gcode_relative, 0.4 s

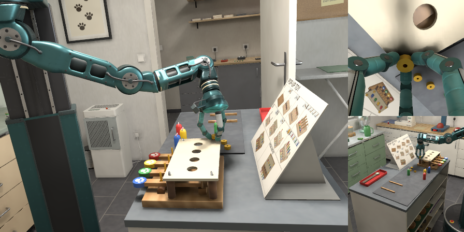R 161 566 111, 0 1 -100, -100 7 0, 20, tips 0 -20 151, 15 9 152, -14 8 151. Base. Camera 1018 177 466, -92 27 -28, 30 95 -10

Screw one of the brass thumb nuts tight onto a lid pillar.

G91 G1 X0.4 Y0.3 Z0.1 A-0.1 B0.0 C3.1 S21.8
M100 (thumb) 0.0 -9.0 3.3
M100 (index) 10.8 5.4 5.0
M100 (middle) -9.8 5.4 4.5
